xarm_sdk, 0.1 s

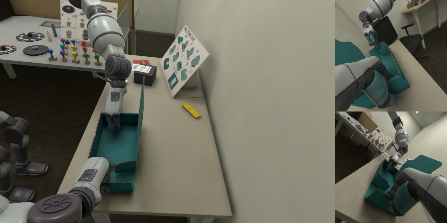R 747 -371 819, 19 27 -94, 6 96 28, 7, tips 22 38 152, 24 77 153, 9 54 90. L 717 -87 772, 2 -3 -100, -9 100 -3, 31, tips 21 -23 153, 21 -95 155, 8 -54 93. Base. Camera 871 -649 1384, 9 74 -67, 99 -2 11
right.set_servo_cartesian([746.6, -371.1, 818.8, 163.2, 9.4, 173.8])
right.set_gripper_position(49)
right.move_thumb(21.6, 38.3, 151.8)
right.move_index(24.0, 76.8, 152.7)
right.move_middle(8.7, 54.3, 90.2)
left.set_servo_cartesian([717.0, -86.7, 772.0, -178.0, 1.0, -174.9])
left.set_gripper_position(221)
left.move_thumb(20.8, -23.0, 152.7)
left.move_index(21.3, -94.8, 154.7)
left.move_middle(8.0, -54.0, 92.8)
base.move(0.0, 0.0, 0.0)

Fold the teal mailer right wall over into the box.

right.set_servo_cartesian([748.5, -373.7, 808.5, 171.1, 7.9, 180.2])
right.set_gripper_position(0)
right.move_thumb(23.5, 55.9, 146.6)
right.move_index(26.1, 61.4, 148.6)
right.move_middle(8.7, 54.3, 86.4)
left.set_servo_cartesian([715.7, -84.2, 752.1, -179.9, 0.4, -174.7])
left.set_gripper_position(104)
left.move_thumb(21.8, -30.6, 152.3)
left.move_index(22.3, -88.3, 154.2)
left.move_middle(9.0, -53.5, 89.3)
